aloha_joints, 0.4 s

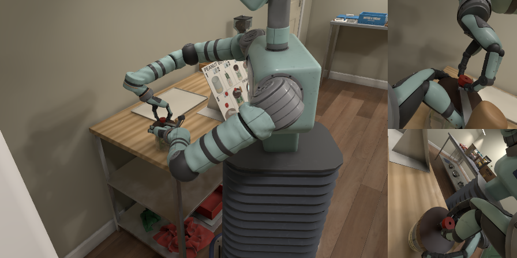R joints 68 45 -69 78 156 -135 -80, 425 -208 146, 0 -1 -100, -100 3 0, 25, tips 12 20 104, 20 58 105, 6 58 105. L joints 54 12 -84 81 141 37 -22, 426 -201 104, 0 -93 -37, -100 0 -1, 81, tips 13 17 99, 18 -92 102, 4 -91 104. Torso joints 318. Base. Camera 185 883 779, 8 -84 -53, -100 -7 -4
[0.946, 0.210, -1.470, 1.416, 2.453, 0.650, -0.388, 1.00, 0.013, 0.017, 0.099, 0.018, -0.092, 0.102, 0.004, -0.091, 0.104, 1.178, 0.789, -1.199, 1.368, 2.720, -2.359, -1.402, 0.31, 0.012, 0.020, 0.104, 0.020, 0.058, 0.105, 0.006, 0.058, 0.105, 0.318, 0.000, 0.000, 0.000]

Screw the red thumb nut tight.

[0.951, 0.210, -1.472, 1.415, 2.467, 0.649, -0.387, 1.00, 0.013, 0.012, 0.101, 0.016, -0.079, 0.105, 0.004, -0.083, 0.106, 1.152, 0.815, -1.167, 1.375, 2.692, -2.268, -1.348, 0.08, 0.014, 0.034, 0.101, 0.019, 0.051, 0.104, 0.005, 0.050, 0.103, 0.318, 0.000, 0.000, -0.001]
